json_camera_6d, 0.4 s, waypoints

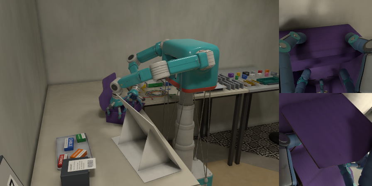R -74 86 1751, -32 78 -54, -22 -62 -75, 68, tips 0 -41 121, 93 0 110, 0 40 123, -91 0 113. L -146 125 1583, -8 82 57, -92 16 -36, 87, tips 0 51 122, 50 0 123, 0 -50 123, -49 0 123. Base. Camera 1538, -1 -94 -34
{"right": {"position": [-0.074, 0.086, 1.751], "rotation": [0.922, 0.118, -0.368, -0.222, -0.617, -0.755], "gripper": 0.068, "thumb": [0.000, -0.041, 0.121], "index": [0.093, 0.000, 0.110], "middle": [0.000, 0.040, 0.123], "ring": [-0.091, 0.000, 0.113]}, "left": {"position": [-0.146, 0.125, 1.583], "rotation": [0.383, 0.555, -0.738, -0.920, 0.163, -0.355], "gripper": 0.087, "thumb": [0.000, 0.051, 0.122], "index": [0.050, 0.000, 0.123], "middle": [0.000, -0.050, 0.123], "ring": [-0.049, 0.000, 0.123]}, "base": [0.000, 0.000, 0.000]}

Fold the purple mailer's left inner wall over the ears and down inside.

{"right": {"position": [-0.076, 0.098, 1.749], "rotation": [0.935, 0.114, -0.335, -0.201, -0.609, -0.767], "gripper": 0.084, "thumb": [0.000, -0.057, 0.121], "index": [0.092, 0.000, 0.111], "middle": [0.000, 0.040, 0.123], "ring": [-0.085, 0.000, 0.117]}, "left": {"position": [-0.146, 0.125, 1.585], "rotation": [0.380, 0.558, -0.738, -0.922, 0.163, -0.352], "gripper": 0.073, "thumb": [0.000, 0.048, 0.124], "index": [0.049, 0.000, 0.123], "middle": [0.000, -0.049, 0.123], "ring": [-0.050, 0.000, 0.123]}, "base": [0.000, 0.000, 0.000]}
